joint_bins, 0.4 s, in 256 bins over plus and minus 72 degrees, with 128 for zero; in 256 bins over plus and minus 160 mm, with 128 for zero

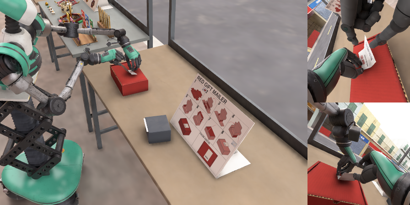R joints 38 1 -58 99 -37 -59 62, 550 146 174, 68 21 -70, 70 11 71, 13, tips 15 26 125, 15 65 125, 7 43 74, -10 41 66, -21 39 60. L joints 61 43 -51 80 79 -62 -29, 607 191 94, 4 0 -100, -62 79 -2, 8, tips 16 -35 124, 21 -58 126, 4 -58 125, -12 -59 122, -28 -61 109. Torso joints 242. Base. Camera 598 -1480 1111, 7 79 -61, 100 -9 0

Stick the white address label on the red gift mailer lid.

128 128 128 128 128 128 128 22 129 125 129 128 128 128 128 128 128 128 128 128 128 128 128 128 128 128 128 128 128 128 29 128 128 128 128 128 128 128 128 128 128 128 128 128 128 128 128 128 128 128
